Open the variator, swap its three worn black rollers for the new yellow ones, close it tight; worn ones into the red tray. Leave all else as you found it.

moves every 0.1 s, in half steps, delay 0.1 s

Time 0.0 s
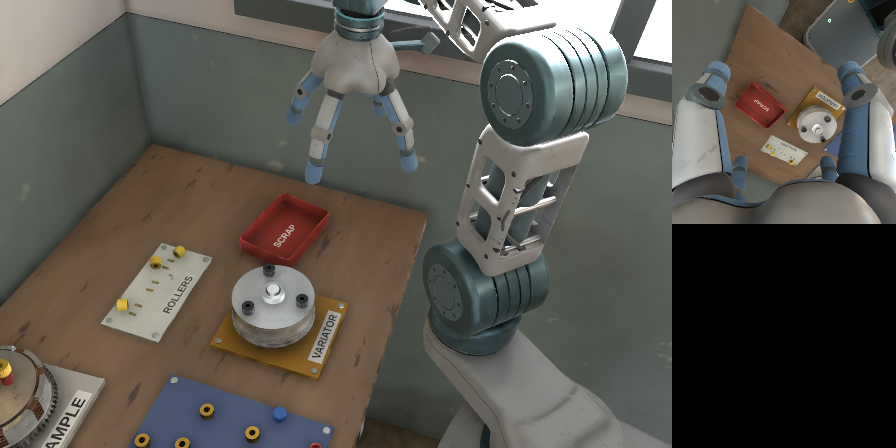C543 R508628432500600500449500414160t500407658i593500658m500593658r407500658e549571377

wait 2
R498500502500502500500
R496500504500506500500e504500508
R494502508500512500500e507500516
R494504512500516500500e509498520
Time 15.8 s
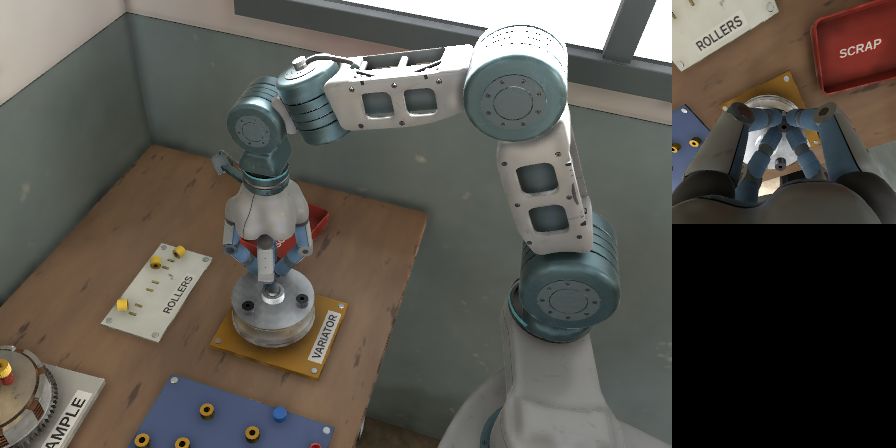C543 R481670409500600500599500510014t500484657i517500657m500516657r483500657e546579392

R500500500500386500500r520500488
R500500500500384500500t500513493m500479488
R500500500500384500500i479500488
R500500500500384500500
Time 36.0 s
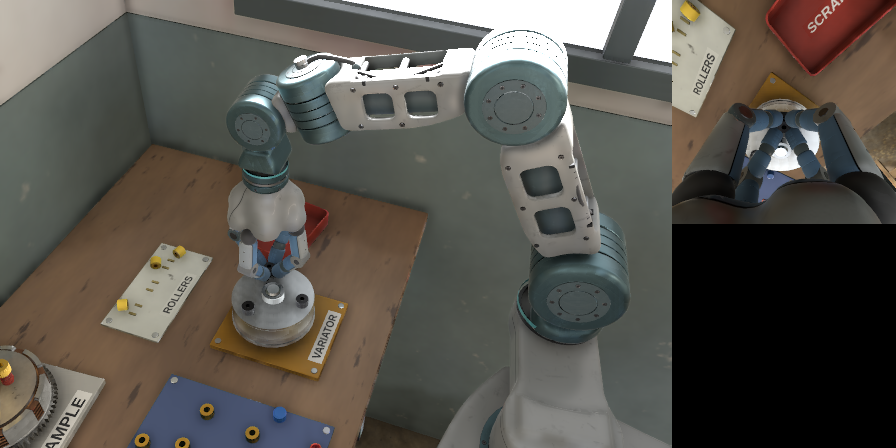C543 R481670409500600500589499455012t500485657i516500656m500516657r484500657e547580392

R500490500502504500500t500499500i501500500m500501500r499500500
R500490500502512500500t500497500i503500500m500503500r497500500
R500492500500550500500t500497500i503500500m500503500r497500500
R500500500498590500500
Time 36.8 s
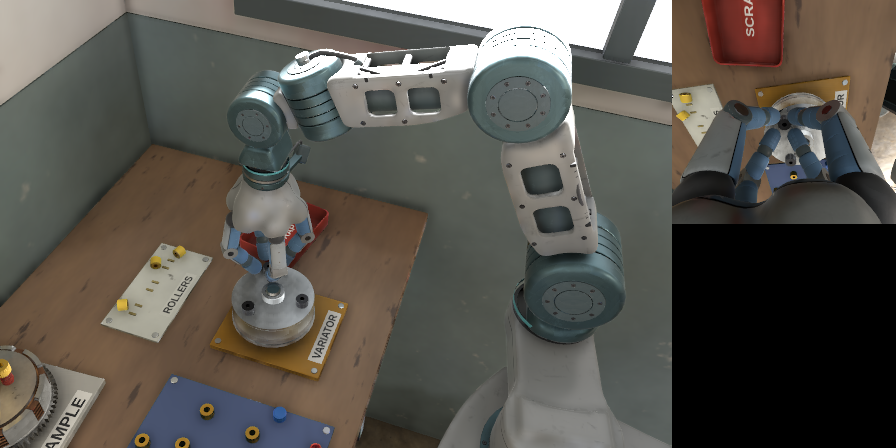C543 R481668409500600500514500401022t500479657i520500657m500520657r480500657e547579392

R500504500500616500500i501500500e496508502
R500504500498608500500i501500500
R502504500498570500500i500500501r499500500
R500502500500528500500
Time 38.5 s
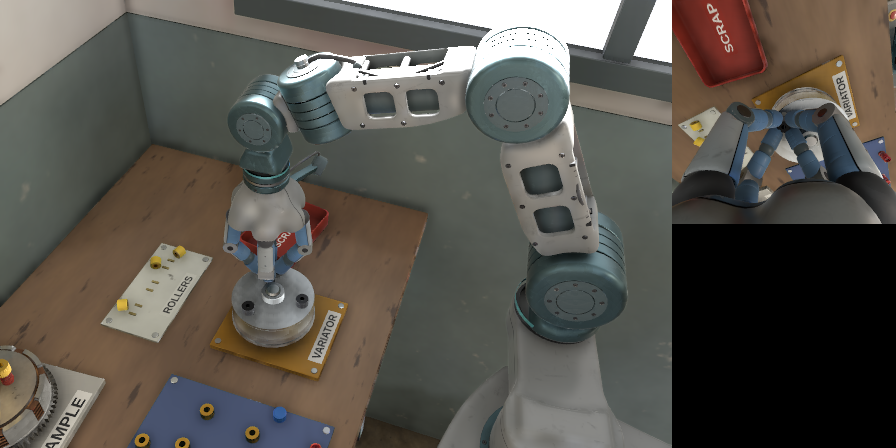C543 R481670409500600500511500401012t500484656i515500657m500515657r484500656e547580392

hold
hold
R500494500500454500500
R500494500500408500500
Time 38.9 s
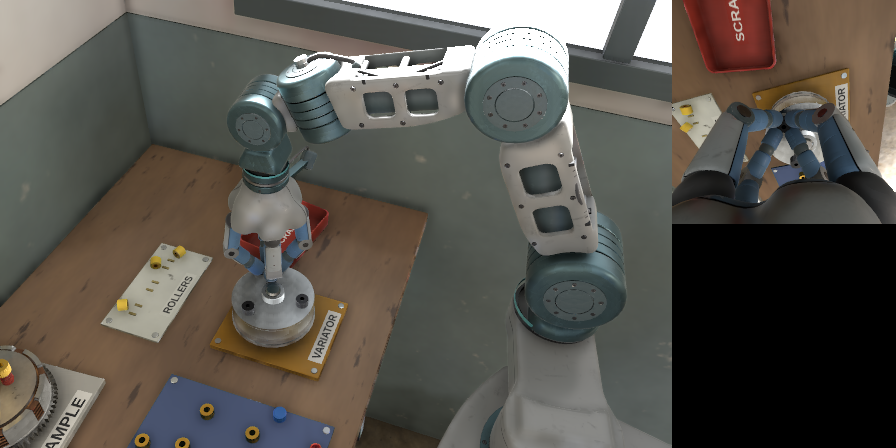C543 R481670409500600500522500403012t500484656i515500657m500515657r484500656e547580392

R500496500500388500500
R500494500500394502500e504502500
R500494500500432502500
R500494500500472500500
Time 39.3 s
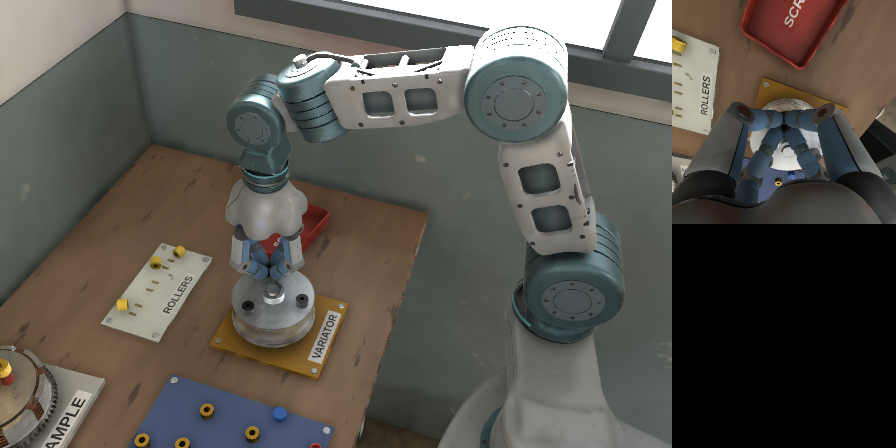C543 R481669409500600500584500445012t500484656i515500657m500516657r484500656e547580392

hold
hold
R500494500502502502500t500509495i483500491m500484491r515500492
R500494500502504502500t500503498i494500497m500494497r505500497
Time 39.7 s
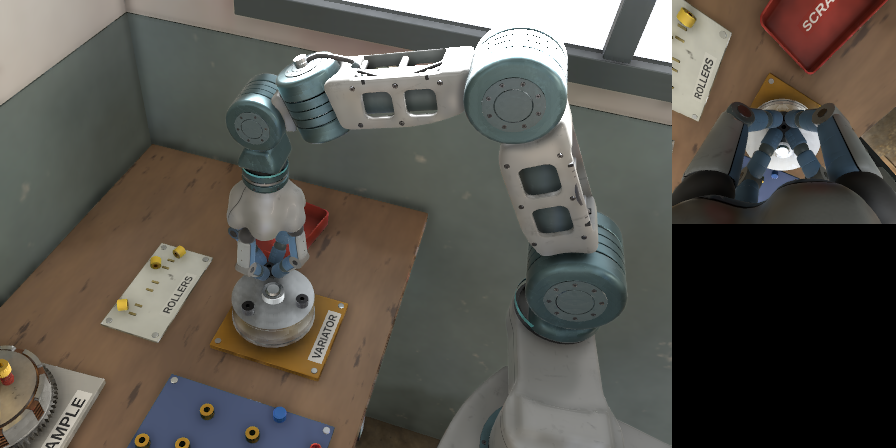C543 R481669409501600500587499450012t500484656i515500657m500516657r484500656e547580392

R500492500500504500500t500499500i501500500m500501500r499500500
R500492500500512500500t500497500i503500500m500503500r497500500
R500494500500548500500
R500500498500586500500t500499500
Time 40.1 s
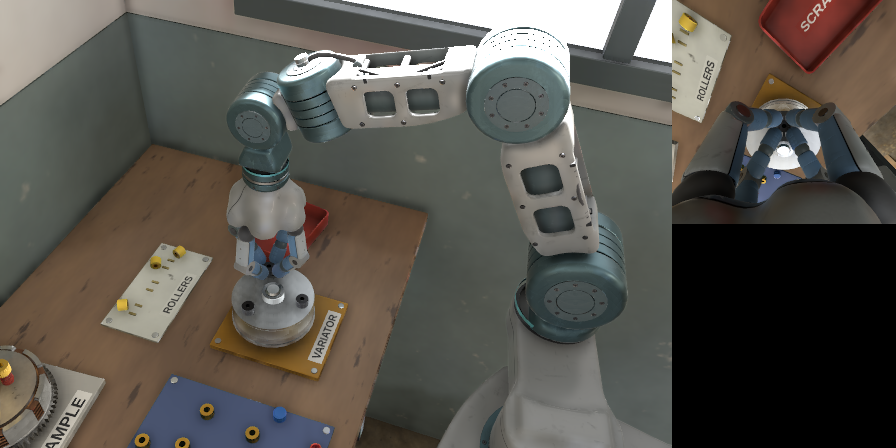C543 R481668409500600500585500447016t500483656i517500657m500518657r482500657e547579392

R500502500498608500500t500499500i503500500m500502500
R500502500500612500500t500499501r499500501e502506500
R502502500500612500500t500498501m500502500r498500501
R502504498500612500500t500498501
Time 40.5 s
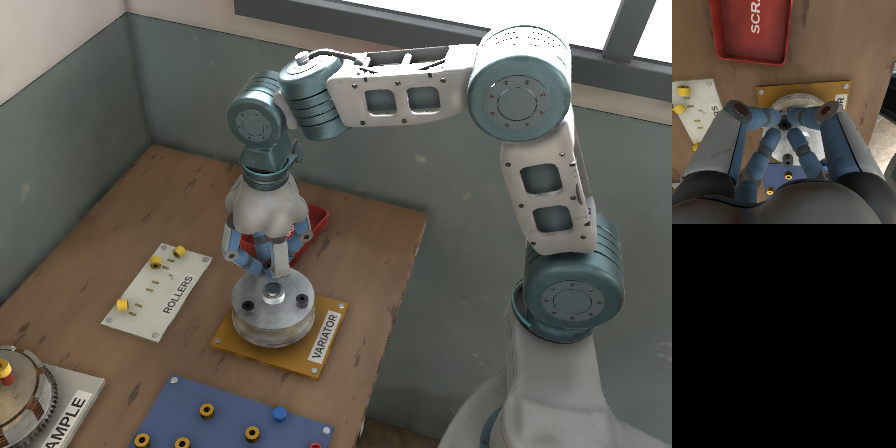C543 R481668409500600500521500402020t500481656i520500657m500520657r481500657e547580392

R498504498498612500500i501500500
R498504500498604500500
R500502502500568500500
hold
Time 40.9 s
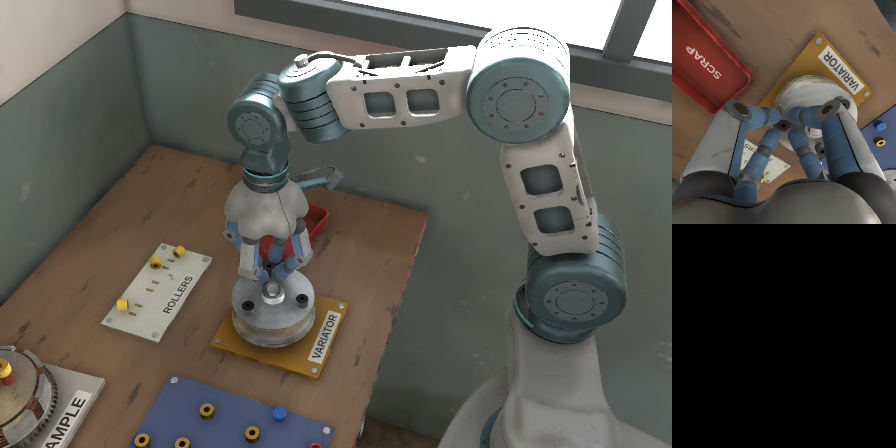C543 R481669409500600500454500411022t500479657i521500657m500521657r479500657e547579392

hold
hold
R500502500t500504500i495500500m500496500r504500500
R500502500500498500500
R502502500500496500500t500504500r505500500
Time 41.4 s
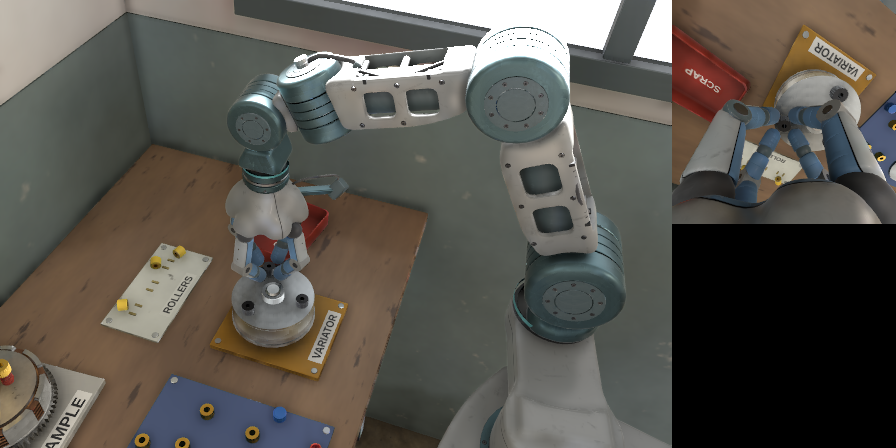C543 R481669409500600500444500417021t500480657i521500657m500520657r480500657e547579392

R500500500500488500500t500504500i499500500m500496500r504500500
R500500500500454500500t500503498i494500497m500495497r505500497
R500498500500416500500t500507496i488500493m500489494r511500493
R500498498500394500500t500510494i482500490m500484491r516500490
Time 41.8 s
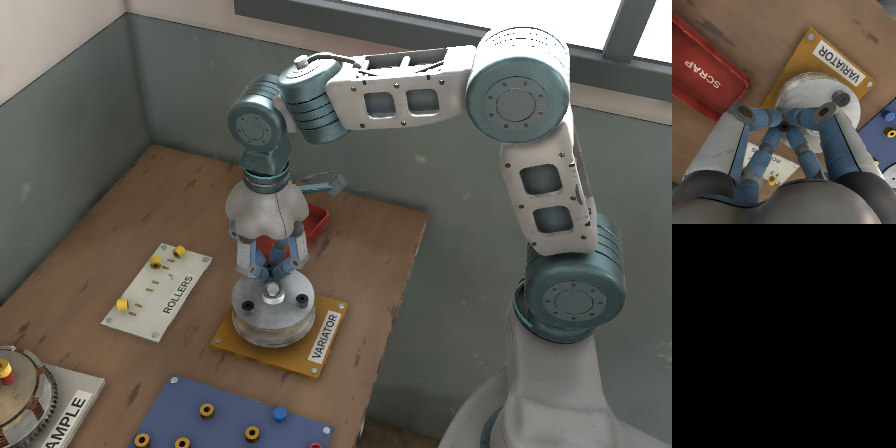C543 R481669409500600500457500410015t500483658i518500658m500517657r484500658e547579392

R500496500500396500500t500511494i481500489m500482490r518500490
R500494500500434500500t500512493i480500488m500481489r519500489
R500494500500474500500t500513493i479500488m500480488r520500488
hold
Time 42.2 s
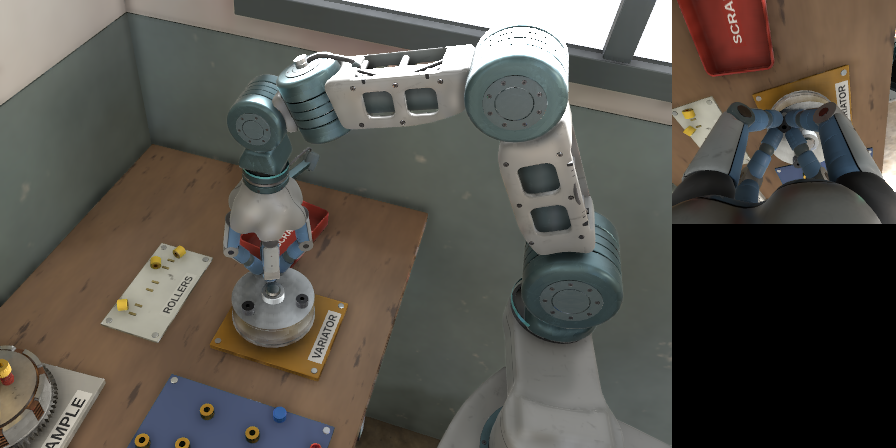C543 R481670409500600500521500402012t500484656i516500656m500516656r485500656e547579392

hold
R500494500500468500500e504506500
R500494500500436500500
R500494500500420500500
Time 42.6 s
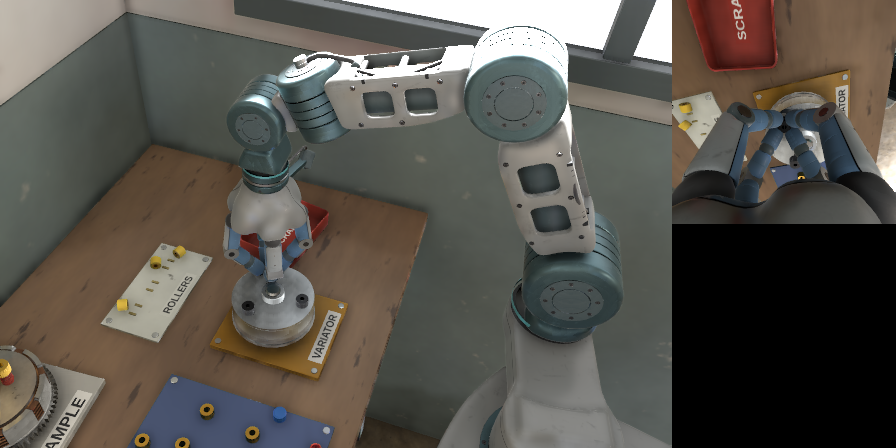C543 R481670409500600500530500405012t500485656i516500656m500516656r485500656e547580392

R500494500500420500500
R500494500500420502500
R500494500500424502500
R500494500502452500500
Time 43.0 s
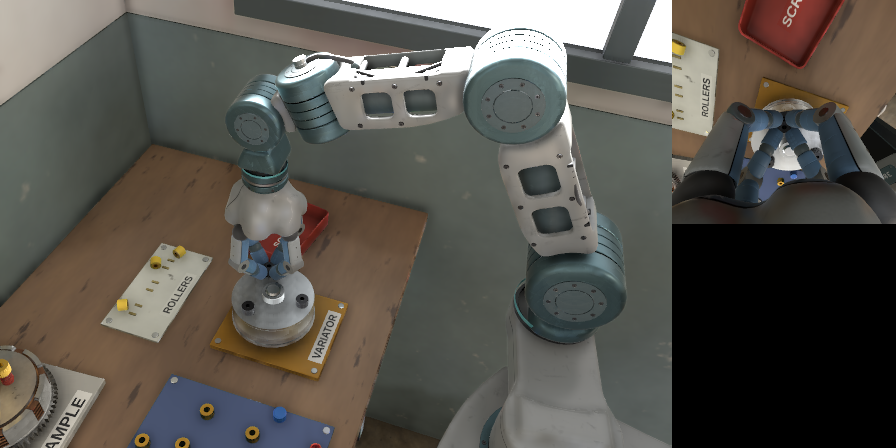C543 R481670409500600499577499437012t500485656i516500656m500516656r485500656e547580392

R500494500502482500500
hold
hold
Rt500509496i484500492m500485492r515500492
